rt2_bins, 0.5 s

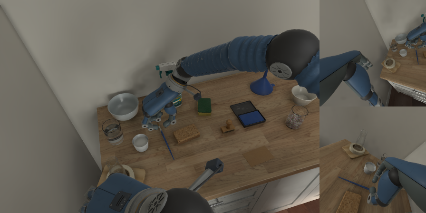R 860 -373 958, -3 1 -100, 73 68 -1, 7, tips 29 52 176, 32 98 178, 11 70 120, -18 64 106. L 657 45 1205, 0 0 -100, -100 0 0, 154, tips 26 17 196, 37 -167 198, 7 -168 200, -22 -169 194. Camera 472 138 1775, 41 -55 -73, -86 -51 -10

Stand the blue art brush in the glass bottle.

0 130 126 124 127 128 130 245 128 128 128 128 128 128 128 128 128 128 128 128 127 128 128 128 128 128 0 128 128 128 128 128 128 128 128 128 128 128 128
